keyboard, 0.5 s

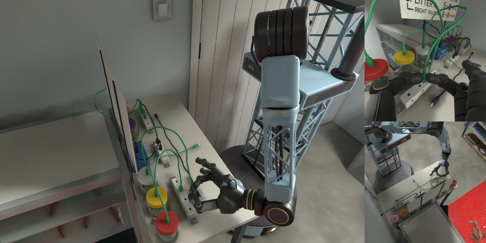R 45 731 481, -88 27 39, 40 -2 92, 5, tips 0 -17 158, 30 94 176, 0 11 161, -30 99 175. Camera 1678, 1 67 74, 100 -1 0

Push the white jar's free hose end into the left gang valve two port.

> a18 f24 s3 i2 e2 j7 x5
